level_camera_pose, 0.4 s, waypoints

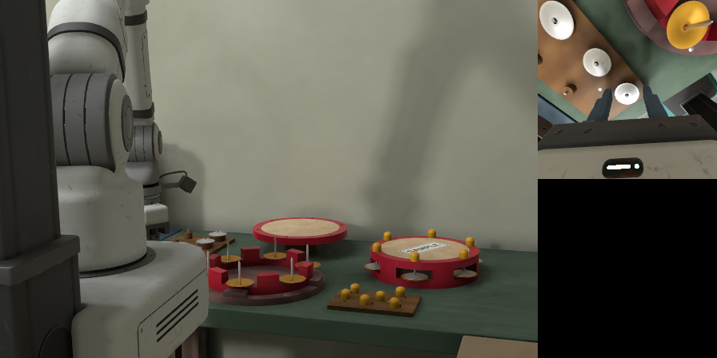R -222 368 1285, 0 100 1, 57 1 -82, 49. Base. Camera 397, 0 16 99, 100 2 0
R445592571500600501557501418049 B500500500

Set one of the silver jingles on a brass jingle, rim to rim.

R445592571500600501557501418035
